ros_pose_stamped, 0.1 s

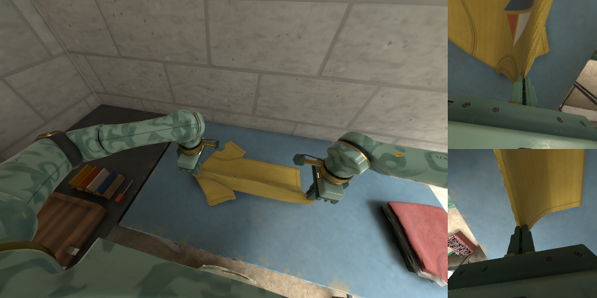R 402 -196 942, 0 1 -100, 100 -2 0, 3. L 401 186 942, 1 0 -100, -100 -1 -1, 4. Base. Camera 128 19 1410, 64 16 -76, 24 -97 0
right_pose: {position: {x: 0.4022, y: -0.1956, z: 0.9422}, orientation: {x: -0.712, y: -0.702, z: 0.000, w: 0.004}}
right_gripper: {position: 0.0033}
left_pose: {position: {x: 0.4014, y: 0.1860, z: 0.9417}, orientation: {x: -0.709, y: 0.705, z: -0.001, w: 0.004}}
left_gripper: {position: 0.0037}
base: {forward: 0.0000, left: 0.0000, turn_left: 0.000}

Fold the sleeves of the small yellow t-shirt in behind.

right_pose: {position: {x: 0.3985, y: -0.1956, z: 0.9547}, orientation: {x: -0.712, y: -0.702, z: 0.000, w: 0.004}}
right_gripper: {position: 0.0016}
left_pose: {position: {x: 0.3987, y: 0.1862, z: 0.9542}, orientation: {x: -0.709, y: 0.705, z: 0.000, w: 0.004}}
left_gripper: {position: 0.0010}
base: {forward: 0.0003, left: 0.0001, turn_left: 0.000}
